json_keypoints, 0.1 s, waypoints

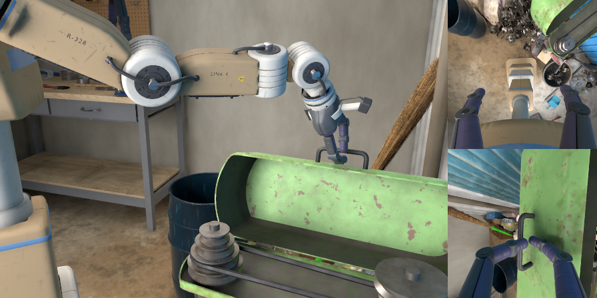R 677 -291 1084, 57 15 -80, -65 -51 -56, 1, tips 0 1 135, 0 19 146. L 283 -26 1305, 0 0 -100, 0 -100 0, 126, tips 0 75 146, 0 -74 147. Camera 104 -938 1366, 39 86 -32, 91 -42 -2
{"right": {"points": [607.9, -309.3, 1180.8, 683.5, -285.7, 1090.1, 670.1, -296.1, 1078.5], "thumb": [0.0, 1.4, 135.2], "index": [0.0, 18.5, 146.4]}, "left": {"points": [282.8, -26.0, 1424.8, 282.7, -98.9, 1304.7, 282.7, 47.2, 1304.9], "thumb": [0.0, 74.6, 146.0], "index": [0.0, -74.1, 146.5]}}

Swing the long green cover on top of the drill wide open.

{"right": {"points": [595.9, -306.2, 1199.8, 685.8, -270.1, 1122.3, 645.2, -301.8, 1086.0], "thumb": [0.0, -40.2, 148.8], "index": [0.0, 20.3, 146.6]}, "left": {"points": [284.8, -22.9, 1424.4, 284.7, -96.0, 1304.4, 284.8, 50.1, 1304.4]}}
